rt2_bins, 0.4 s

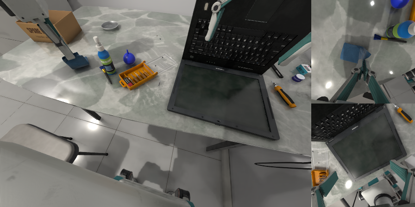R 600 -110 174, 0 -1 -100, -34 -94 0, 144. L 580 424 79, -1 0 -100, -70 -72 1, 4. Camera 328 18 319, 48 14 -87, 27 -96 0

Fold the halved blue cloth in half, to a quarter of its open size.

0 128 128 128 128 128 128 0 132 132 127 128 128 128 243
